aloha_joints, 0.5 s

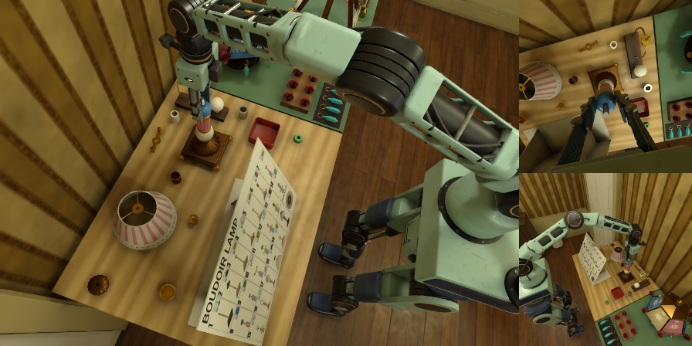R joints -7 63 -33 56 31 69 -23, 678 -93 221, -1 0 -100, 0 -100 0, 42. Torso joints 445. Base. Camera 457 373 929, 3 -43 -90, -95 -30 11
[-0.118, 1.092, -0.583, 0.983, 0.550, 1.208, -0.394, 0.30, 0.445, 0.000, 0.000, 0.000]

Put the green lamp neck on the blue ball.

[-0.118, 1.089, -0.583, 0.983, 0.549, 1.211, -0.394, 0.39, 0.445, 0.000, 0.000, 0.000]
